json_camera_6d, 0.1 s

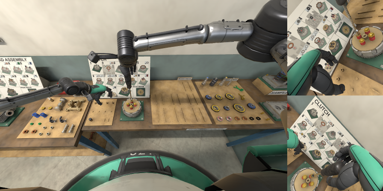R -81 -89 481, 2 63 78, -22 -76 62, 46, tips 15 17 125, 21 78 125, 4 77 125, -12 78 122, -28 79 109. L -239 24 598, 1 64 77, -56 64 -53, 60, tips 15 -9 124, 23 -84 126, 6 -84 125, -10 -41 66, -21 -39 59. Base. Head -3 51. Camera 596, 0 -62 -78
{"right": {"position": [-0.081, -0.089, 0.481], "rotation": [-0.975, 0.184, -0.121, -0.219, -0.755, 0.617], "gripper": 0.046, "thumb": [0.015, 0.017, 0.125], "index": [0.021, 0.078, 0.125], "middle": [0.004, 0.077, 0.125], "ring": [-0.012, 0.078, 0.122], "little": [-0.028, 0.079, 0.109]}, "left": {"position": [-0.239, 0.024, 0.598], "rotation": [0.830, 0.428, -0.358, -0.558, 0.642, -0.526], "gripper": 0.060, "thumb": [0.015, -0.009, 0.124], "index": [0.023, -0.084, 0.126], "middle": [0.006, -0.084, 0.125], "ring": [-0.010, -0.041, 0.066], "little": [-0.021, -0.039, 0.059]}, "base": [0.000, 0.000, 0.000], "head": [-0.051, 0.888]}

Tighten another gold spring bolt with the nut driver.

{"right": {"position": [-0.080, -0.087, 0.481], "rotation": [-0.761, 0.512, -0.399, -0.649, -0.585, 0.487], "gripper": 0.046, "thumb": [0.015, 0.017, 0.125], "index": [0.021, 0.078, 0.125], "middle": [0.004, 0.077, 0.125], "ring": [-0.012, 0.078, 0.122], "little": [-0.028, 0.079, 0.109]}, "left": {"position": [-0.239, 0.024, 0.598], "rotation": [0.830, 0.428, -0.358, -0.558, 0.642, -0.526], "gripper": 0.060, "thumb": [0.015, -0.009, 0.124], "index": [0.023, -0.084, 0.126], "middle": [0.006, -0.084, 0.125], "ring": [-0.010, -0.040, 0.066], "little": [-0.021, -0.039, 0.059]}, "base": [0.000, 0.000, 0.000], "head": [-0.053, 0.886]}
